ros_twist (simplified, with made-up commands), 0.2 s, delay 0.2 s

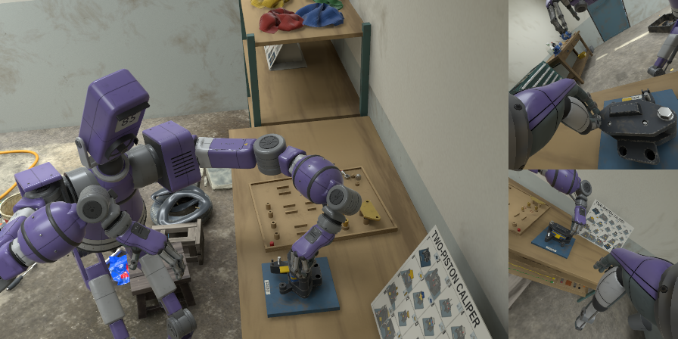R 481 -54 1089, 0 1 -100, 67 74 1, 96, tips 15 -12 123, 21 106 124, 4 106 125, -13 107 122. L 583 301 941, 0 -8 -100, 4 100 -8, 4, tips 17 -37 124, 23 -58 125, 5 -55 125, -10 -43 55. Base. Camera 1479 -371 2014, -71 43 -55, 56 83 -7

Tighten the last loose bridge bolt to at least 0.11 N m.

right_twist: {linear: {x: 0.000, y: 0.000, z: 0.000}, angular: {x: 0.00, y: 0.00, z: 0.00}}
right_gripper: {position: 0.096}
right_thumb: {thumb_x: 0.000, thumb_y: 0.000, thumb_z: 0.000}
right_index: {index_x: 0.000, index_y: 0.000, index_z: 0.000}
right_middle: {middle_x: 0.000, middle_y: 0.000, middle_z: 0.000}
right_ring: {ring_x: 0.000, ring_y: 0.000, ring_z: 0.000}
left_twist: {linear: {x: 0.000, y: 0.000, z: 0.000}, angular: {x: 0.00, y: 0.00, z: 0.00}}
left_gripper: {position: 0.000}
left_thumb: {thumb_x: -0.005, thumb_y: 0.000, thumb_z: 0.000}
left_index: {index_x: 0.000, index_y: 0.000, index_z: 0.000}
left_middle: {middle_x: 0.000, middle_y: 0.000, middle_z: 0.000}
left_ring: {ring_x: 0.000, ring_y: 0.000, ring_z: 0.000}
cmd_vel: {linear: {x: 0.000, y: 0.000}, angular: {z: 0.00}}
